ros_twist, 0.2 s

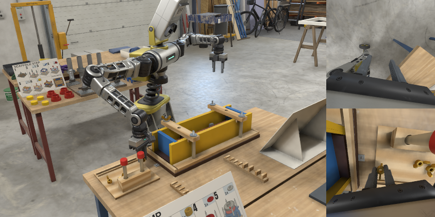R 206 -531 861, 1 0 -100, -15 -99 0, 19. L 269 399 1031, 0 0 -100, 99 -15 0, 50. Base. Camera 857 -1526 1604, -43 81 -39, 89 45 -5

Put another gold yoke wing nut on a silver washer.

right_twist: {linear: {x: 0.062, y: 0.156, z: 0.185}, angular: {x: -0.02, y: 0.00, z: 0.48}}
right_gripper: {position: 0.000}
left_twist: {linear: {x: 0.000, y: 0.000, z: 0.000}, angular: {x: 0.00, y: 0.00, z: 0.00}}
left_gripper: {position: 0.050}
cmd_vel: {linear: {x: 0.000, y: 0.000}, angular: {z: 0.00}}
